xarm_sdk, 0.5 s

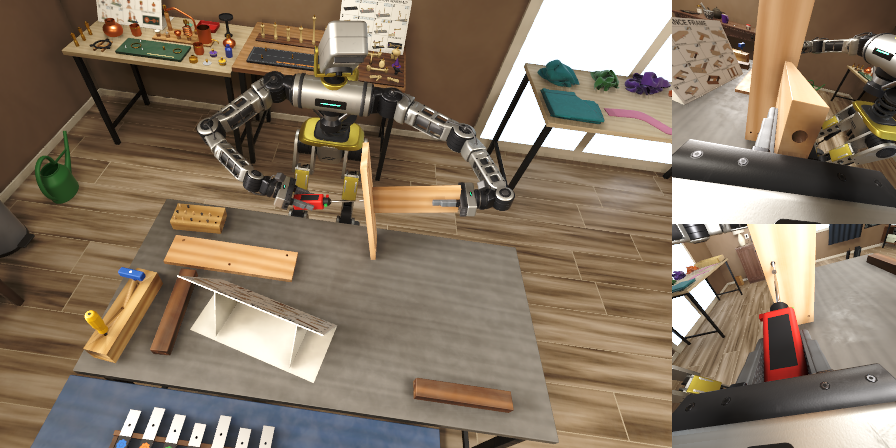R 456 -12 936, -1 95 -30, 100 1 1, 42. L 452 400 1028, 1 -98 -21, -100 -1 0, 18. Base. Camera 1333 105 1921, -63 -2 -78, -12 99 8
right.set_servo_cartesian([456.1, -12.5, 935.9, 178.7, -72.3, 91.6])
right.set_gripper_position(323)
left.set_servo_cartesian([451.5, 400.5, 1027.6, -179.1, -78.1, -90.3])
left.set_gripper_position(138)
base.move(0.0, 0.0, 0.0)

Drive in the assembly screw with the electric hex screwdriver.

right.set_servo_cartesian([455.5, -1.8, 939.1, 178.7, -72.5, 91.6])
right.set_gripper_position(10)
left.set_servo_cartesian([451.8, 396.5, 1023.8, -179.5, -77.6, -90.7])
left.set_gripper_position(0)
